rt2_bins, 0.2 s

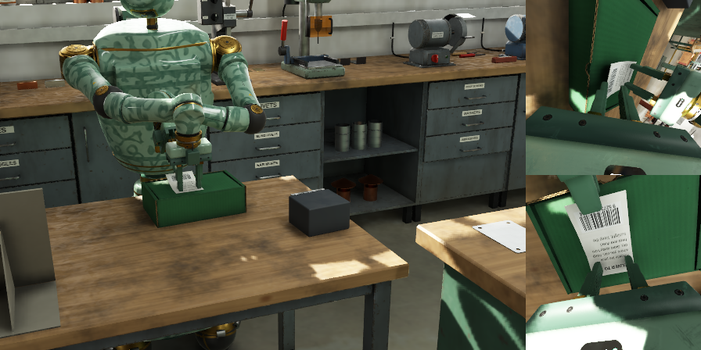R 599 -23 91, -14 0 -99, -5 100 1, 40. L 502 -31 117, 71 4 -70, 70 3 72, 20. Base. Camera 2147 -378 644, -89 32 -32, 35 94 -2

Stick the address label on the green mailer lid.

0 128 128 128 128 128 128 163 112 127 133 128 128 128 197 128 128 128
